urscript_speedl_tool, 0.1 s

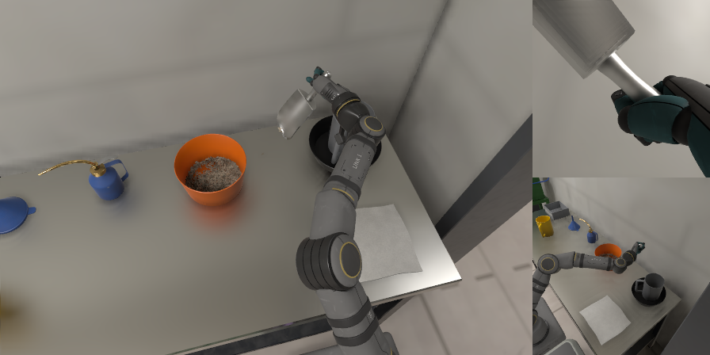R 145 647 715, 15 28 95, -85 -45 27, 0, tips 34 70 71, 16 34 53, 3 38 58. Camera 963, 0 84 54, 100 0 0

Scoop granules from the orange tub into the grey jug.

speedl(in_tool([0.170, 0.153, -0.016, -0.37, 0.24, 0.03]), a=5)
rq_move(255)
set_thumb([0.000, 0.000, 0.000])
set_index([0.000, 0.000, 0.000])
set_middle([0.000, 0.000, 0.000])
